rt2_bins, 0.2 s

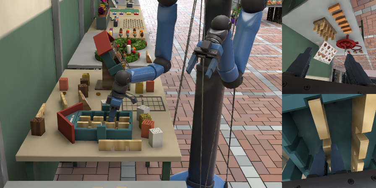R 438 -334 52, 12 -23 -97, 88 47 0, 13. L 554 132 406, 69 -12 -71, 17 99 0, 72. Base. Camera 1761 509 797, -83 -43 -36, -46 89 2

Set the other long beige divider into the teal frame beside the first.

0 128 128 128 128 128 128 173 128 128 128 128 128 128 59 128 128 128
